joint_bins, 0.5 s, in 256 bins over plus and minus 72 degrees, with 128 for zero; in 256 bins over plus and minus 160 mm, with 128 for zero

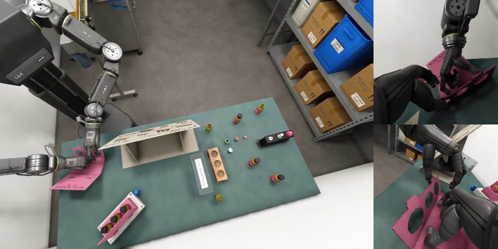R joints 79 58 -112 101 82 -21 14, 495 -189 6, -12 19 -97, 83 56 1, 33, tips 13 9 92, 13 71 92, 5 36 62, -8 34 56, -18 33 50. L joints 58 18 -87 89 16 -22 53, 524 -140 59, 24 -45 -86, -54 68 -50, 38, tips 12 -13 105, 20 -63 105, 5 -63 105, -8 -33 56, -18 -32 50. Torso joints 809. Base. Camera 1002 -28 853, -22 30 -93, 82 57 -1

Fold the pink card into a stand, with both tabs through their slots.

124 129 132 123 156 127 102 104 128 128 128 127 127 128 128 128 128 128 128 128 128 128 128 131 125 127 124 131 128 127 107 128 126 127 128 128 128 128 128 128 128 128 128 128 128 128 128 128 128 128
